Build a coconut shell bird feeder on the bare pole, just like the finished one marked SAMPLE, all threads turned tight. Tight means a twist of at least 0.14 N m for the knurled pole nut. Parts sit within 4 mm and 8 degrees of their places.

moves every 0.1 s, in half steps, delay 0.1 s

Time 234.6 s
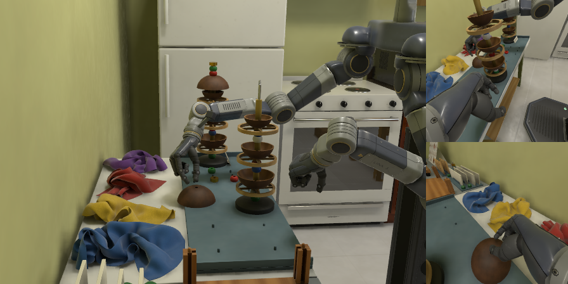C516 R485629588531585457419500442007t515531624i515562625m507544574r490540566l479539560e562587656 L568616542526591533579500438019t515477625i516429625m506457574r490460566l478461560e641606508

Rt498452494i500553489m496546540r497525541l499507529
Rt500445483i503553482m497577530r494565545l494540545
Rt501457481i505532486m498574508r498587521l489578525
Rt500478487i505513493m501545493l491578494
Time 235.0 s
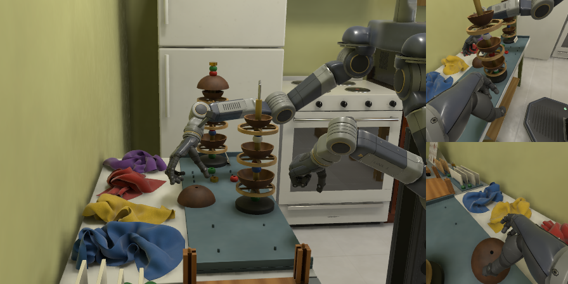C516 R485629588531585457419500442096t514479617i516619614m502602616r486581615l476559601e561587656 L568616542526591533579500438019t515477625i516429625m506457574r490460566l478461560e641606508

Rt501492494i504507496l497544482
Rt501498498r501509494l501513489
Rt501502502i501496504m501496504r501496504l503498502
R503498503502502501500t500511508i500486510m500489509r500488510l502493507
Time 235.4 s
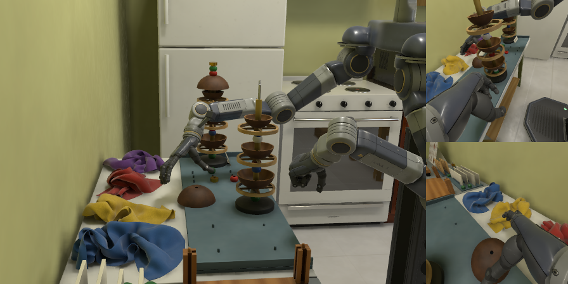C516 R485629588531585457419500442096t515464608i521629608m504630608r487630605l470621588e561587656 L568616542526591533579500438019t515477625i516429625m506457574r490460566l478461560e641606508

R501496503504506502500t500513509m500488509l502493507
R501492503509514504500i500493505m500495504r500494504l500498503
R502490501513520506500t500505503i500498501m500495503r500497502l500498502
R502490501515524506500t500497499m501500500
